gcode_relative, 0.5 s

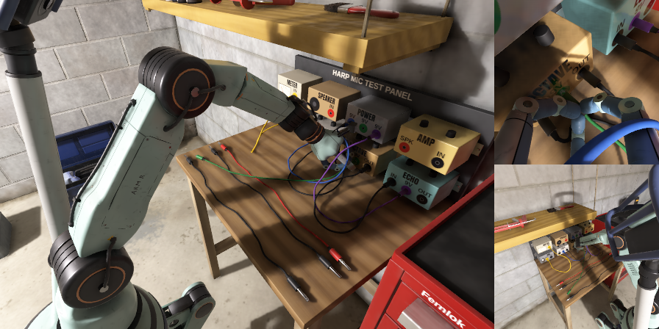R 679 -29 33, 60 -40 -70, -80 -31 -51, 4, tips 0 -4 128, 9 8 134, -11 9 133. Base. Camera 96 -427 535, 40 70 -60, 84 -53 -6

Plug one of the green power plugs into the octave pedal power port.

G91 G1 X5.9 Y0.2 Z0.5 A0.0 B0.0 C0.0 S0.0
M100 (base) -0.3 0.0 0.0
